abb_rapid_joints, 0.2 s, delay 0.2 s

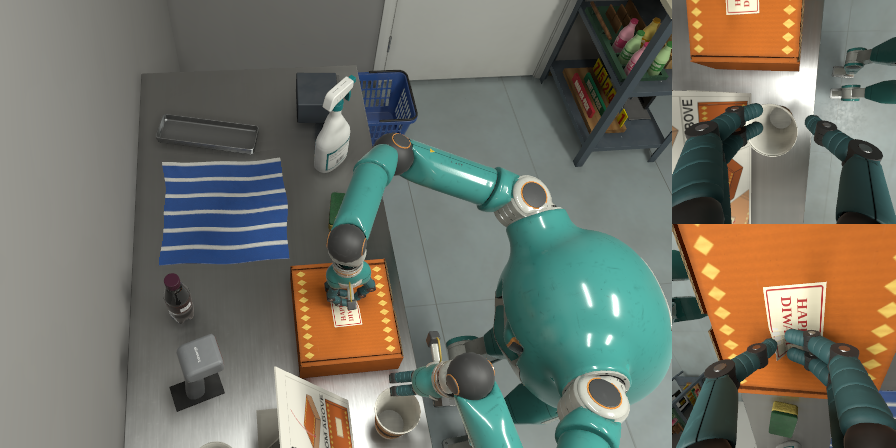R joints 127 51 -70 86 111 -105 68, 505 -75 89, -12 1 -99, 99 -1 -12, 8, tips 0 -15 145, 12 9 144, -12 11 144. L joints 124 81 -52 116 -62 95 -109, 422 153 169, 14 -26 -95, -99 1 -15, 46, tips 0 32 145, 12 -31 146, -12 -31 146. Torso joints 367. Base. Camera 698 478 1307, -13 -51 -85, -99 13 7
T_ROB_R: MoveAbsJ [127.1,50.7,-69.7,85.7,110.7,-104.9,67.7], vmax, fine, tool0;
T_ROB_R: g_MoveTo 7.6;
T_ROB_R: Set_thumb [0.0,-15.0,145.3];
T_ROB_R: Set_index [11.5,9.0,144.4];
T_ROB_R: Set_middle [-11.5,10.5,144.2];
T_ROB_L: MoveAbsJ [124.3,80.5,-52.2,116.5,-61.6,95.1,-108.5], vmax, fine, tool0;
T_ROB_L: g_MoveTo 46.3;
T_ROB_L: Set_thumb [0.0,32.2,145.3];
T_ROB_L: Set_index [11.5,-31.1,146.4];
T_ROB_L: Set_middle [-11.5,-31.4,146.4];
Set_torso [367.2];
Set_base [0.0,0.0,0.0];

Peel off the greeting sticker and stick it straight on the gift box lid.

T_ROB_R: MoveAbsJ [129.4,50.7,-73.9,84.0,114.5,-103.8,66.1], vmax, fine, tool0;
T_ROB_R: g_MoveTo 32.1;
T_ROB_R: Set_thumb [0.0,-24.0,145.4];
T_ROB_R: Set_index [11.5,26.3,147.3];
T_ROB_R: Set_middle [-11.5,25.8,147.1];
T_ROB_L: MoveAbsJ [124.2,80.4,-52.3,116.4,-61.7,95.1,-108.7], vmax, fine, tool0;
T_ROB_L: Set_thumb [0.0,32.0,145.3];
T_ROB_L: Set_index [11.5,-31.3,146.3];
T_ROB_L: Set_middle [-11.5,-31.0,146.4];
